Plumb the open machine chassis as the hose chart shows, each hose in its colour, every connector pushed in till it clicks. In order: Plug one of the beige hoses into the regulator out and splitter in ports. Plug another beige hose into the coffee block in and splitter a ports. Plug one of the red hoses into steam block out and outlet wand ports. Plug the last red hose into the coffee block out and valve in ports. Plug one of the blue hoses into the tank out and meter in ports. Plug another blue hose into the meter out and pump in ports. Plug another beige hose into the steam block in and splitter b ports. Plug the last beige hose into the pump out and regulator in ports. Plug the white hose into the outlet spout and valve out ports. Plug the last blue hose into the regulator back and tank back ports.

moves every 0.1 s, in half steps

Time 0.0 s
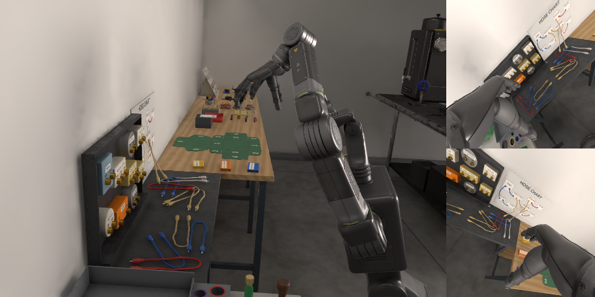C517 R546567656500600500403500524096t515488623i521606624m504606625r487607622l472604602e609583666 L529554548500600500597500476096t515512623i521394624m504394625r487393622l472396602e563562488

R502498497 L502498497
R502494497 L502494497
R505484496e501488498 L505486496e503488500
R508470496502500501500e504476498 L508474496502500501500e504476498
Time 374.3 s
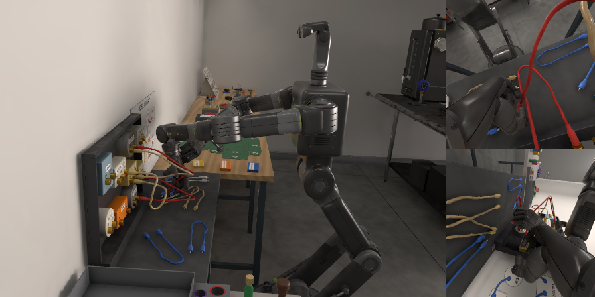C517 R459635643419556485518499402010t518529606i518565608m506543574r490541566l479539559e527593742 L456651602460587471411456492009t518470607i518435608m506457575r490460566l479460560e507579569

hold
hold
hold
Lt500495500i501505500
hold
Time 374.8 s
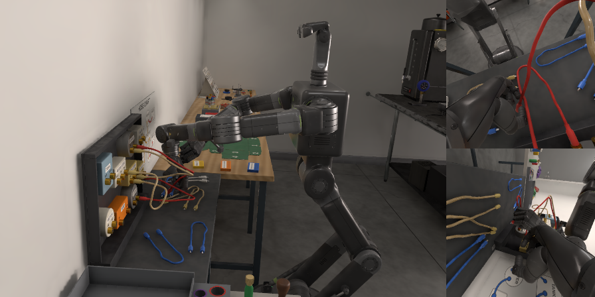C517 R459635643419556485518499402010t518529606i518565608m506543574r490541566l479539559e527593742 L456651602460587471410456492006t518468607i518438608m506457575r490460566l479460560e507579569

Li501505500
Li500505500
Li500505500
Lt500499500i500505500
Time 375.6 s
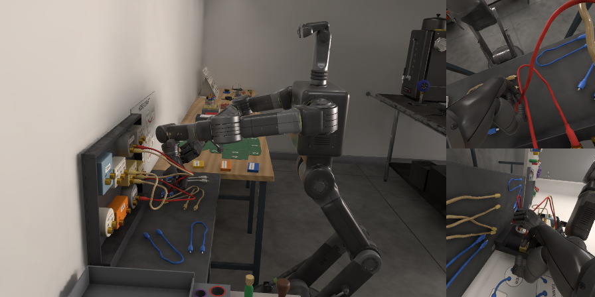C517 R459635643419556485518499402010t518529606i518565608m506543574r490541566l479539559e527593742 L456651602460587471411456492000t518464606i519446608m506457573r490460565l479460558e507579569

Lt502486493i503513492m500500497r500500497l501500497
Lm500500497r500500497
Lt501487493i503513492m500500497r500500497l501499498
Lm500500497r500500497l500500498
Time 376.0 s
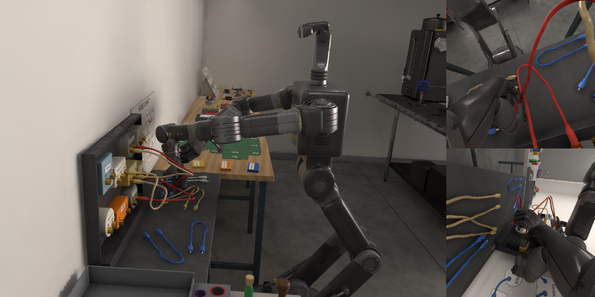C517 R459635643419556485518499402010t518529606i518565608m506543574r490541566l479539559e527593742 L456651602460587471411456492000t518463605i519446607m506457569r490460561l479460555e507579569

Lt501486493m500500497r500500497l500500498
L502496501m500500497l500500498
L503480510t502486492i503514491m500500497r500499497l500499498
L502460517504496498500m500500497l500499498
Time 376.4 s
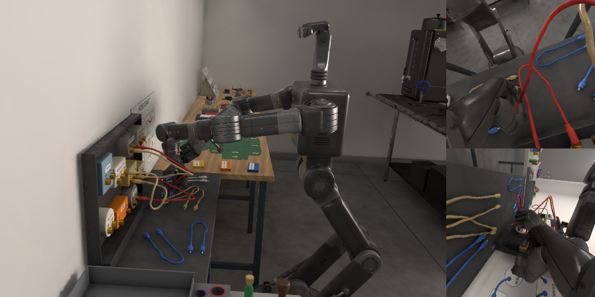C517 R459635643419556485518499402010t518529606i518565608m506543574r490541566l479539559e527593742 L456649603460587471411456492000t518463605i519446607m506457565r490459558l478459553e507579569

L500450513512488497500m500499498l500499498
L499452504521480495500
L496456499526474495500m500499499r500498499l500499499
L495462496526474495500
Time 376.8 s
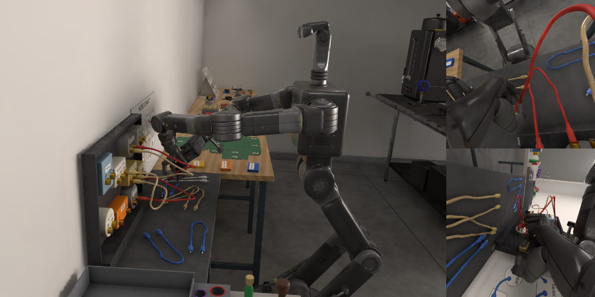C517 R459635643419556485518499402010t518529606i518565608m506543574r490541566l479539559e527593742 L455640605467592479412462473000t518463605i519446607m506455563r490458556l478458551e507576566

L496466495527472497500e507490468
L496468495527472500500
L496468495526472502500
L498472496526474502500
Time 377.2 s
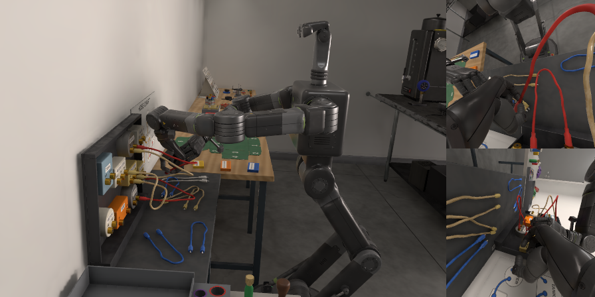C517 R459635643419556485518499402010t518529606i518565608m506543574r490541566l479539559e527593742 L454634604470595491419469449000t518463605i519446607m506455563r490457556l478458551e509575558

L498474496526474505500
L496474495527474507500
L496474495526472509500
L496474495523472509500
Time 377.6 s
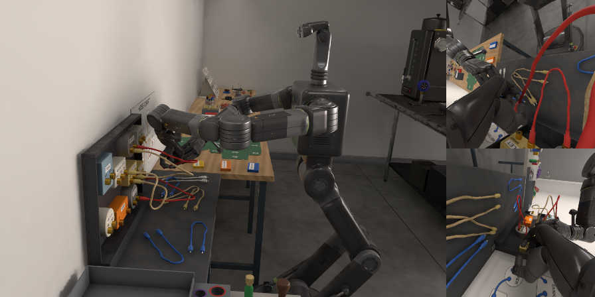C517 R459635643419556485518499402010t518529606i518565608m506543574r490541566l479539559e527593742 L453629604466594502433477430000t518463605i519446607m506455563r490457556l478458551e513576548

L498476496523472509500
L498474496523472512500
L499474494522472514500e529502451
L496474495521472515500e533502452
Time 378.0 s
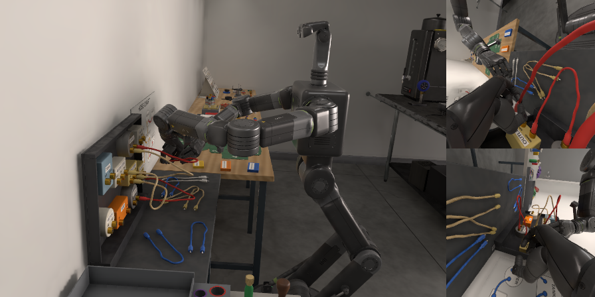C517 R459635643419556485518499402010t518529606i518565608m506543574r490541566l479539559e527593742 L452624603457590508450484415000t518463605i519446607m506455563r490457556l478458551e519577537

L496476495520472517500e533504455
L496474495520472517500e534504458
L496472495517472518500
L495472496516472519500
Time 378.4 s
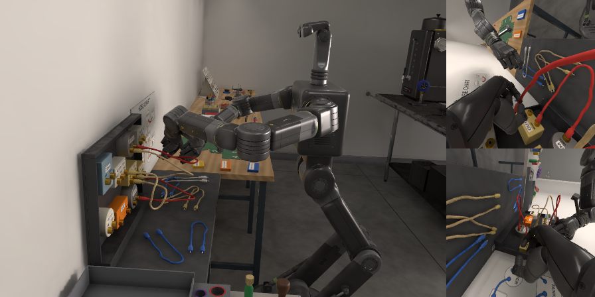C517 R459635642419556485518499402010t518529606i518565608m506543574r490541566l479539559e527593742 L450618602444582509470491405000t518463605i519446607m506455563r490457556l478458551e526577529

L495472496516472519500
L494470495515470521500
L492468494513470520500
L488466496511474518500
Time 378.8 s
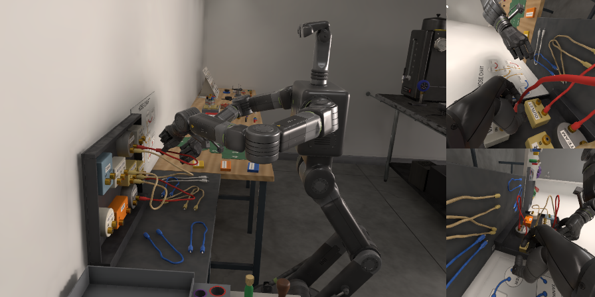C517 R459635642419556485518500402010t518529606i518565608m506543574r490541566l479539559e527593742 L447612600432573504492498400000t518463605i519446607m506455563r490457556l478458551e532577523

L480464497508482513500
L474468498504492508500
L478478499
hold
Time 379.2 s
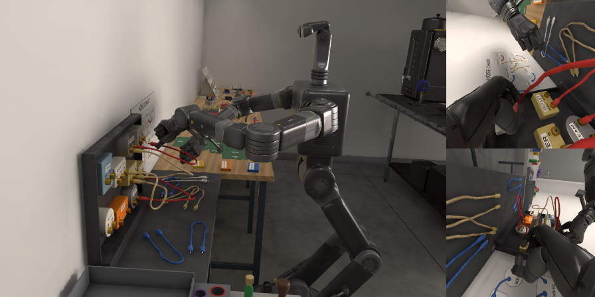C517 R459635643419556485518499402010t518529606i518565608m506543574r490541566l479539559e527593742 L443607600428570502497500400000t518463605i519446607m506455563r490457556l478458551e532576523

hold
hold
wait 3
L503498502
L503498502
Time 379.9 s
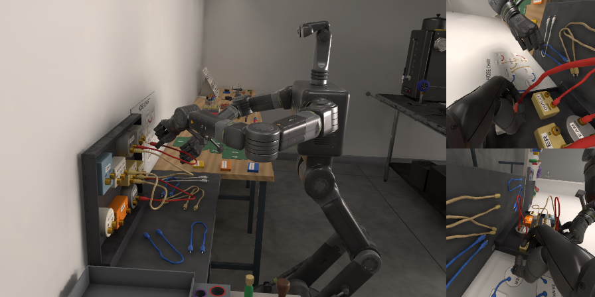C517 R459635643419556485518500402010t518529606i518565608m506543574r490541566l479539559e527593742 L443607600428570502497500400000t518463605i519446607m506455563r490457556l478458551e532576523

hold
hold
L494494498
L489492494
L488494496
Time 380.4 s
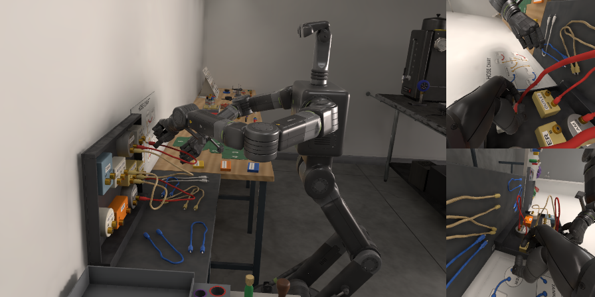C517 R459635643419556485518500402010t518529606i518565608m506543574r490541566l479539559e527593742 L441606599428570502497500400000t518463605i519446607m506455563r490457556l478458551e531576523

L490496500
L490498503
L492498501
L494496501
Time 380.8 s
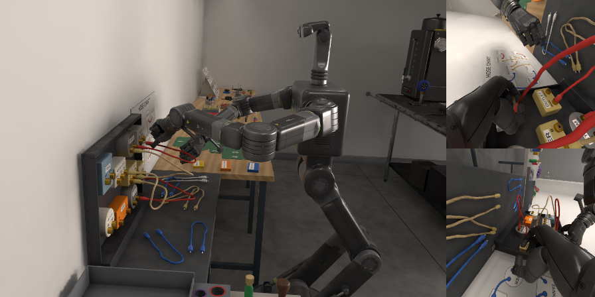C517 R459635643419556485518500402010t518529606i518565608m506543574r490541566l479539559e527593742 L439607599428570502497500400000t518463605i519446607m506455563r490457556l478458551e530576525

L496494502
L498494503
L498494503499498502500
L499492504
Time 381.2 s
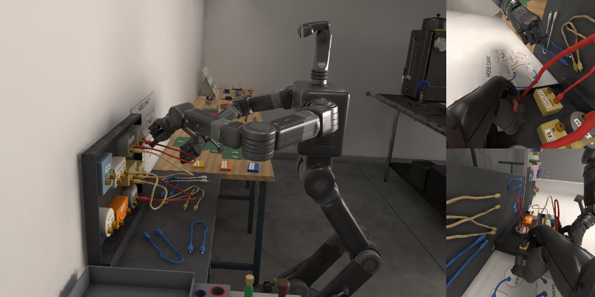C517 R459635642419556485518500402010t518529606i518565608m506543574r490541566l479539559e527593742 L438606599428569502498500400000t518463605i519447607m506455563r490457556l478458551e529576525

L499490504e495488504
L500492503
hold
hold
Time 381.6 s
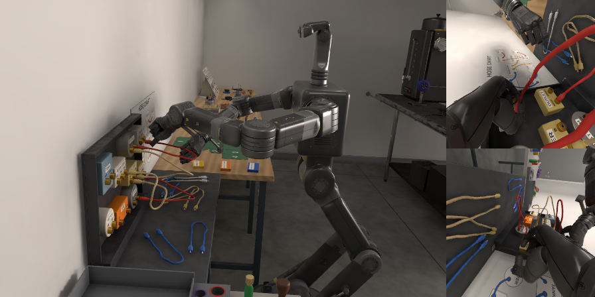C517 R459635642419556485518500402010t518529606i518565608m506543574r490541566l479539559e527593742 L438605599428569501498500400000t518463605i519447607m506455563r490457556l478458551e529574525

hold
L489496502t502482490i504517489
L477496501501502498500t502481489i504518488
L470496497
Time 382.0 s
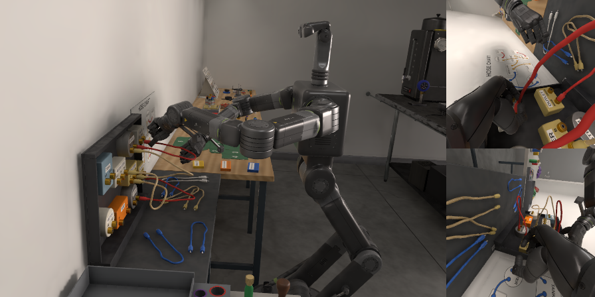C517 R460635642419556485518500402010t518529606i518565608m506543574r490541566l479539559e527593742 L437606600429570502497500400000t519462604i519447606m506455563r490457556l478458551e528575526

L466498495
L469496495500498503500i504517490
L475494497t501483492i503517491
L492496501
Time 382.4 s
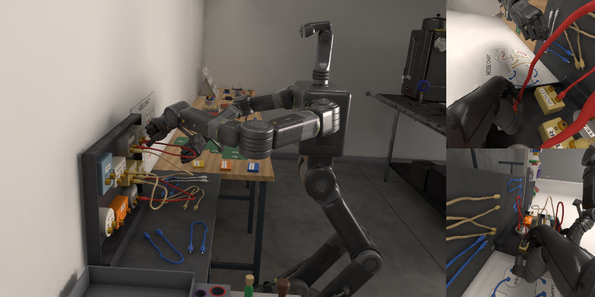C517 R460635642418556485518500402010t518529606i518565608m506543574r490541566l479539559e527593742 L435606599429570502497500400000t519462603i520447604m506455563r490457556l478458551e527576528

L505496504
L505496504
L502498504t502482491i503517490
hold
hold
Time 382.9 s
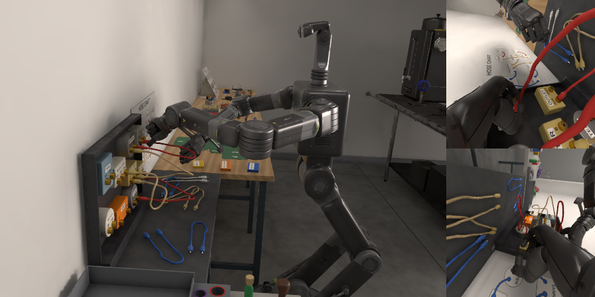C517 R459635642419556485518500402010t518529606i518565608m506543574r490541566l479539559e527593742 L435605599428570502497500400000t518462604i520447606m506455563r490457556l478458551e527575527

L503498502t502483491i503516490
L509498502t502484492i503515491
hold
Lt502485492i503515491
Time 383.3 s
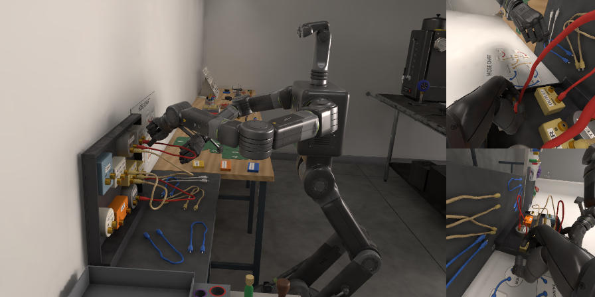C517 R459635643419556485518499402010t518529606i518565608m506543574r490541566l479539559e527593742 L436605599428570502497500400000t518463605i519447607m506455563r490457556l478458551e528575526

Li503514491
hold
Lt502486492
hold
Li503514492
Lt501488494i502512493m500500501
Lt500496499i500502497m500502503r500501502l501502503
Lt500506502i499491500m500501506r500502505l501502506
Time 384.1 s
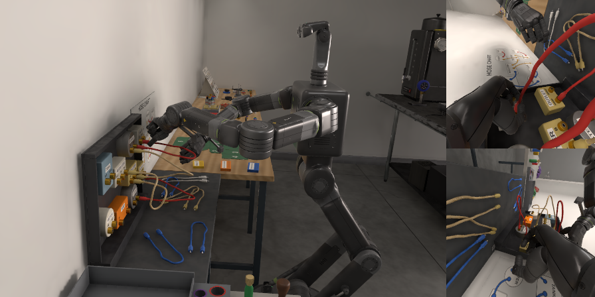C517 R459635643419556485518499402010t518529606i518565608m506543574r490541566l479539559e527593742 L436605599428570502498500400000t518463606i519446607m507457565r490458557l479459553e528575526

Lt499510502i498487501m500502508r500502509l501502507
Lt499511501i498487501m500500504
Lt500506500i499494501m500499505l500501503
Lt500501499i500499500
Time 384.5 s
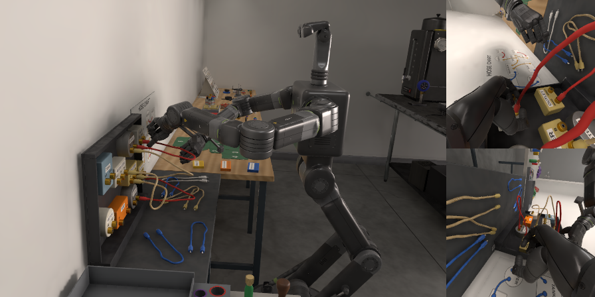C517 R459635643419556485518500402010t518529606i518565608m506543574r490541566l479539559e527593742 L437605599428570502497500400014t517474607i517433608m507457572r490460565l479461559e528575526

Lr500500501
R507488500 L507488500t500499500
R516472499 L519470501
R527452500501498498500 L542462501
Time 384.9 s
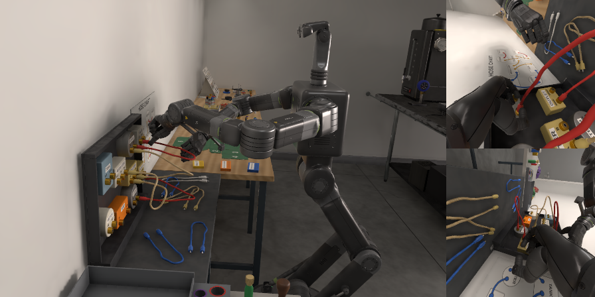C517 R461632642419556485518499402010t518529606i518565608m506543574r490541566l479539559e528592742 L439602600428570502497500400013t517473606i517433608m507456574r490460566l479461559e529574525

R537436500503498492500 L571470498
R542426501502498487500 L592488496e551486455
R544418498503498482500 L604500497e557488453
R543418499505498484500 L606508499
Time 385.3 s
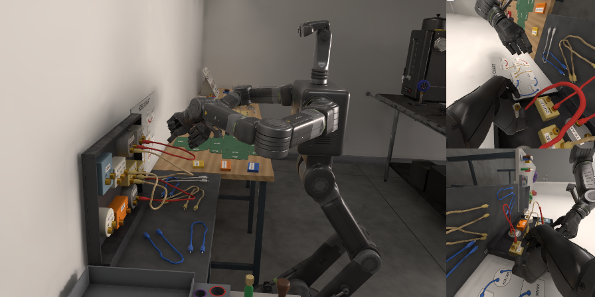C517 R469617642425564485520500402010t518529606i518565608m506543574r490541566l479539559e527580745 L457600599428569502498500400013t517473606i517433608m507456574r490460566l479461559e538571517

R543422499505500484500e495432504 L603514499498500499500
R537428500501500488500e501440506 L592510501
R532444501 L574508500
R522464501501500498500 L550506500
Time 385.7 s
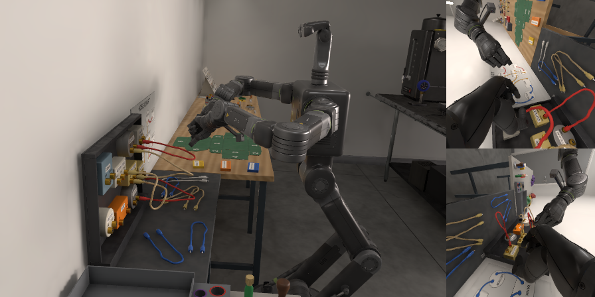C517 R477604642429569486520500402010t518529606i518565608m506543574r490541566l479539559e527569747 L475603598428569501498500400013t517473606i517433608m507456574r490460566l479461559e549571510

R509482502501500498500
R502494501 L504500501500500500500
hold
L500498503
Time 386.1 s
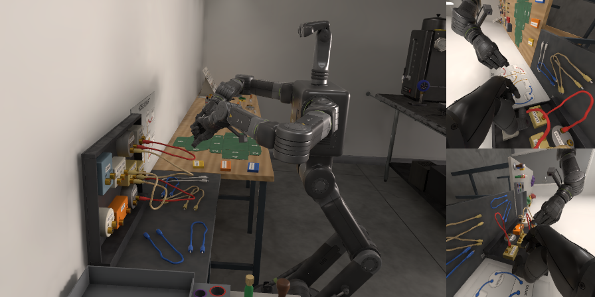C517 R477603642429569486520500402010t518529606i518565608m506543574r490541566l479539559e527567747 L476603598428569501498500400013t517473606i517433608m507456574r490460566l479461559e551571509

hold
hold
hold
R503498502
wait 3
B501502501
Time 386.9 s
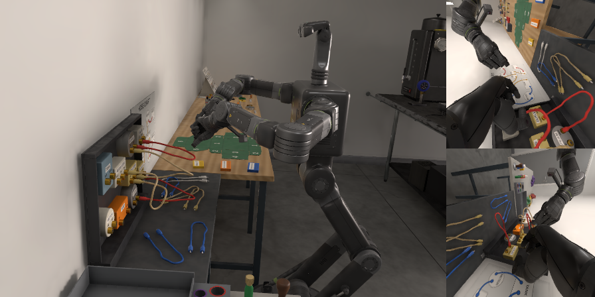C517 R477603642429569486520500402010t518529606i518565608m506543574r490541566l479539559e527567747 L476603598428569501498500400013t517473606i517433608m507456574r490460566l479461559e551571509

B502509504
R500498500 B504518508
B507527513
L500500490 B509536517
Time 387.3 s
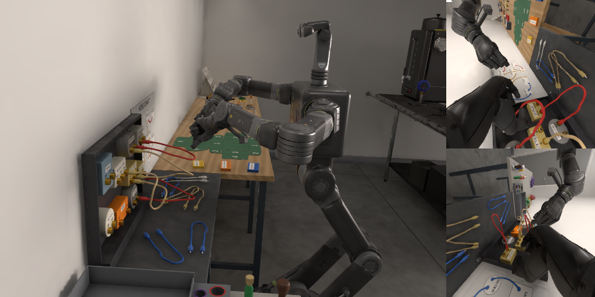C517 R476603634430569484522500402010t518529606i518565608m506543574r490541566l479539559e522567738 L475603590428569499500499400013t517473606i517433608m507456574r490460566l479461559e552571501

B510544520
B511549522
B513554525
B514558527
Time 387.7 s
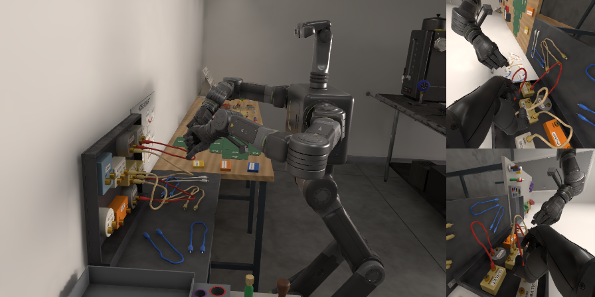C517 R471603608431569480528500404010t518529606i518565608m506543574r490541566l479539559e510567712 L474603564428570495506500400013t517473606i517433608m507456574r490460566l479461559e556571478

B513559528
B513559528
B513558527
B513555525
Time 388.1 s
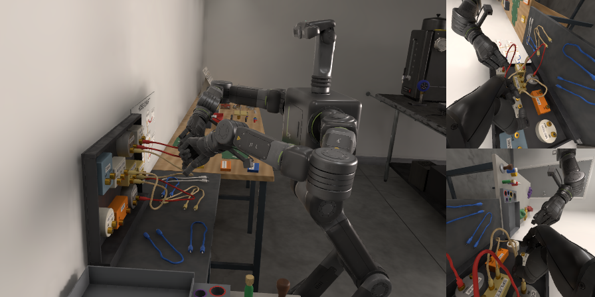C517 R468603567433569474537500407010t518529606i518565608m506543574r490541566l479539559e498567679 L474603523429570489515500401013t517473606i517433608m507456574r490460566l479461559e564571449

B512550523
B510544521
B508538518
B507530514
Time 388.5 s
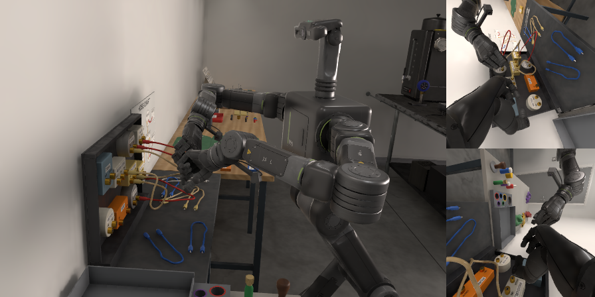C517 R468603539435569470543501410010t518529606i518565608m506543574r490541566l479539559e491567653 L477603496430570484522500402013t517473606i517433608m507456574r490460566l479461559e571571428

B505520509
B503511505
hold
hold
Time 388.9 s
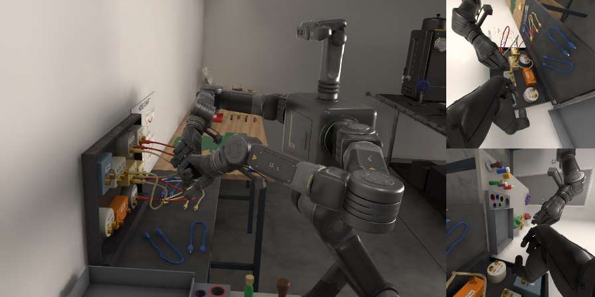C517 R468603531435569468544501410010t518529606i518565608m506543574r490541566l479539559e490567645 L478603488430569483523500403013t517473606i517433608m507456574r490460566l479461559e573571421

hold
hold
hold
hold
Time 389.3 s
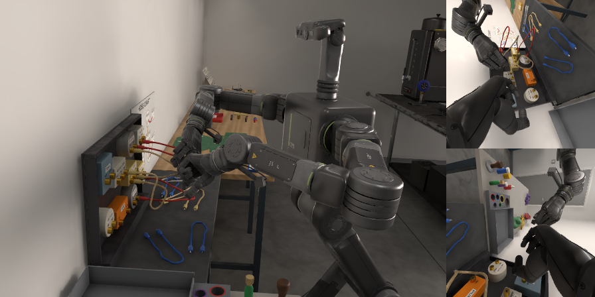C517 R468603531435569468544500410010t518529606i518565608m506543574r490541566l479539559e489567645 L478603489430569483524500403013t517473606i517433608m507456574r490460566l479461559e573571422

hold
hold
hold
R502498514 L499516512i500501500
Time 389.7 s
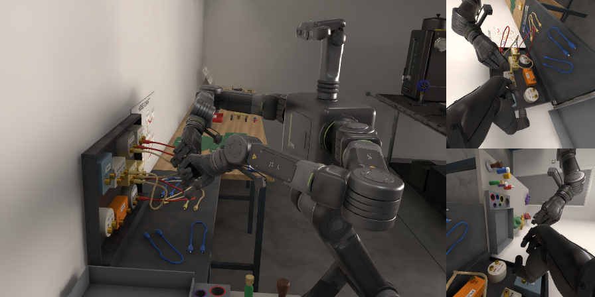C517 R468603531435569468544500410010t518529606i518565608m506543574r490541566l479539559e489567645 L478603488430569483523500403013t517473606i517433608m507456574r490460566l479461559e573571422

R502498524 L496538522t500496498i500505498m500500499r500500499l500500499
R502498531500506500500 L493562532502500494500t500498500i500502500m500500501r499500500l500499500
R503498537500510500500 L490576540503502490500t500496499i500504499m499500500r500500499
R503498540500516500500 L488586543504502485500t501492497i501507497m500500497r500500497l501499498
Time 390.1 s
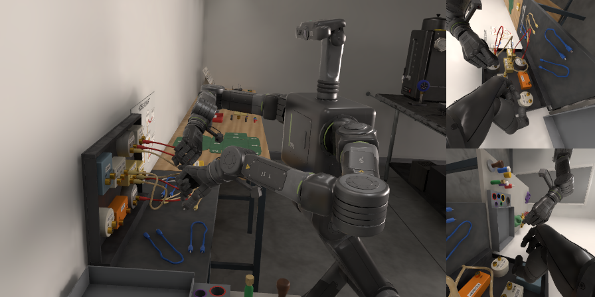C517 R469603537434569471541500409010t518529606i518565608m506543574r490541566l479539559e492568650 L477615494433572484523500403008t517470606i518436607m506456574r490460566l478461559e568576423

R502498541500518500500 L487588545503502482500t500501501i500499501m500500501r500500501l501500500
R501498538500520500500 L487588545504502481500m500500502l500501501
R501498538500520500500 L488590543504502481500m500500502r500500502
R504498538500520500500 L489590542504504481500e450532530
